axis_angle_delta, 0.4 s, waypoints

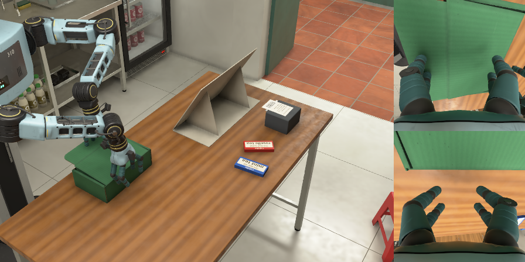R 615 -41 883, 14 9 -99, 15 98 11, 61, tips 19 -40 132, 19 38 132, -19 38 132, -19 -38 131. L 446 52 901, 19 -3 -98, 97 -13 19, 112, tips 19 66 131, 19 -66 131, -19 -66 131, -19 66 131. Base. Camera 1302 -1031 1984, -32 73 -61, 92 39 0

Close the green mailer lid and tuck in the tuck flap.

right position: -1.8 -0.4 -2.7; rotation: -0.03 -0.02 -1.00 2.5; gripper: 10.4; thumb: 0.0 -2.1 0.0; index: 0.0 2.2 0.0; middle: 0.0 2.2 0.0; ring: 0.0 -2.2 0.0
left position: -0.4 0.1 -3.5; rotation: -0.17 -0.92 -0.34 10.3; thumb: 0.0 0.0 0.0; index: 0.0 0.1 0.0; middle: 0.0 0.0 0.0
base: 0.0 0.0 0.0
